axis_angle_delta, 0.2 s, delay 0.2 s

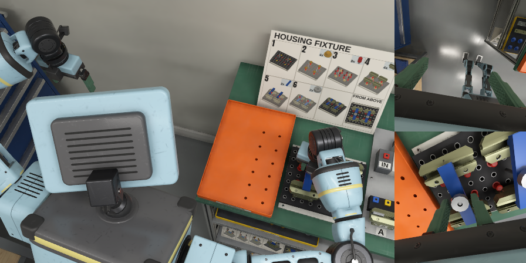R 478 -432 104, -1 0 -100, -11 -99 0, 38. L 414 293 362, 0 0 -100, 0 -100 0, 110. Base. Camera -37 -343 1294, 40 22 -89, 35 -93 -8

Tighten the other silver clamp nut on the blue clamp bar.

right position: 0.0 0.0 -0.1; rotation: 0.03 -0.06 1.00 6.7; gripper: 0.0
left position: 0.0 0.0 0.0
base: 0.0 0.0 0.0
